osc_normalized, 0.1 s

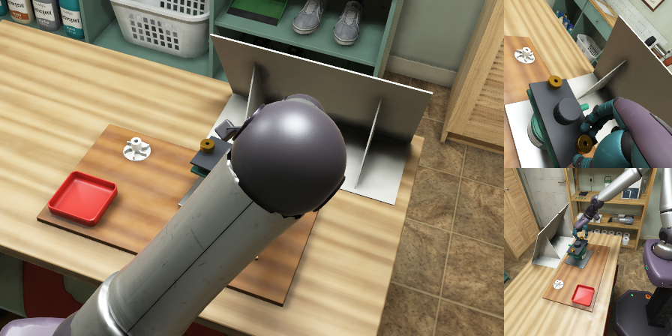R 524 -118 1028, -2 0 -100, 94 33 -2, 32, tips 15 23 125, 24 70 125, 6 70 125, -10 40 66, -21 39 59. Base. Camera -229 -196 1836, 67 9 -73, 20 -98 6

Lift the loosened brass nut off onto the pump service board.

[-0.002, -0.004, 0.001, 0.000, -0.002, -0.130, 0.33, 0.000, 0.000, 0.000, 0.000, 0.000, 0.000, 0.000, 0.000, 0.000, 0.000, 0.000, 0.000, 0.000, 0.000, 0.000, 0.000, 0.000, 0.000]
